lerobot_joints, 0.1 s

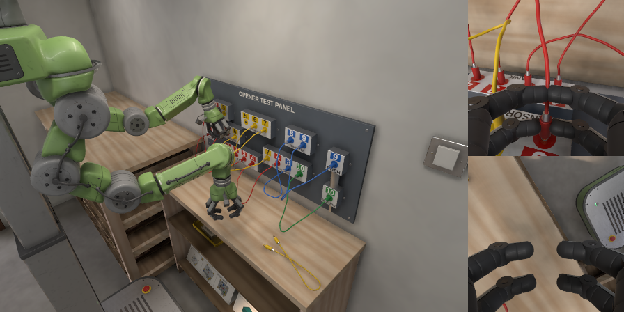R joints 15 -36 71 66 136 125 -29, 401 -283 94, 0 0 -100, -87 49 0, 20, tips 19 -18 131, 18 18 130, -18 18 130, -18 -18 131. L joints -12 26 31 55 147 124 64, 643 27 211, 17 -22 -96, -1 97 -23, 0, tips 19 6 130, 18 -4 130, -18 -12 130, -18 12 130. Torso joints 773. Base. Camera -50 -914 805, 54 67 -51, 76 -65 -6
{"right_j1.pos": 14.8, "right_j2.pos": -36.4, "right_j3.pos": 71.2, "right_j4.pos": 65.7, "right_j5.pos": 135.8, "right_j6.pos": 125.4, "right_j7.pos": -29.4, "right_grip.pos": 16, "right_thumb_x.pos": 18.6, "right_thumb_y.pos": -18.3, "right_thumb_z.pos": 130.6, "right_index_x.pos": 18.4, "right_index_y.pos": 18.0, "right_index_z.pos": 130.3, "right_middle_x.pos": -18.4, "right_middle_y.pos": 18.1, "right_middle_z.pos": 130.2, "right_ring_x.pos": -18.4, "right_ring_y.pos": -18.0, "right_ring_z.pos": 130.6, "left_j1.pos": -12.4, "left_j2.pos": 26.4, "left_j3.pos": 31.2, "left_j4.pos": 54.9, "left_j5.pos": 147.2, "left_j6.pos": 124.0, "left_j7.pos": 64.0, "left_grip.pos": 0, "left_thumb_x.pos": 18.9, "left_thumb_y.pos": 6.5, "left_thumb_z.pos": 130.3, "left_index_x.pos": 18.4, "left_index_y.pos": -4.2, "left_index_z.pos": 129.9, "left_middle_x.pos": -18.4, "left_middle_y.pos": -11.5, "left_middle_z.pos": 130.1, "left_ring_x.pos": -18.4, "left_ring_y.pos": 11.5, "left_ring_z.pos": 129.9, "t1.pos": 772.8, "forward.pos": 0.0, "left.pos": 0.0, "turn_left.pos": 0.0}

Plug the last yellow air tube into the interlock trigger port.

{"right_j1.pos": 14.8, "right_j2.pos": -36.3, "right_j3.pos": 71.1, "right_j4.pos": 65.7, "right_j5.pos": 135.8, "right_j6.pos": 125.3, "right_j7.pos": -29.4, "right_grip.pos": 16, "right_thumb_x.pos": 18.6, "right_thumb_y.pos": -18.2, "right_thumb_z.pos": 130.5, "right_index_x.pos": 18.4, "right_index_y.pos": 17.9, "right_index_z.pos": 130.3, "right_middle_x.pos": -18.4, "right_middle_y.pos": 18.1, "right_middle_z.pos": 130.0, "right_ring_x.pos": -18.4, "right_ring_y.pos": -17.9, "right_ring_z.pos": 130.7, "left_j1.pos": -12.3, "left_j2.pos": 27.4, "left_j3.pos": 31.1, "left_j4.pos": 54.3, "left_j5.pos": 147.0, "left_j6.pos": 124.0, "left_j7.pos": 63.8, "left_grip.pos": 0, "left_thumb_x.pos": 18.6, "left_thumb_y.pos": -2.6, "left_thumb_z.pos": 123.3, "left_index_x.pos": 18.4, "left_index_y.pos": 10.8, "left_index_z.pos": 119.4, "left_middle_x.pos": -18.4, "left_middle_y.pos": 3.7, "left_middle_z.pos": 121.6, "left_ring_x.pos": -18.4, "left_ring_y.pos": -3.4, "left_ring_z.pos": 120.9, "t1.pos": 773.0, "forward.pos": 0.2, "left.pos": 0.0, "turn_left.pos": 0.0}
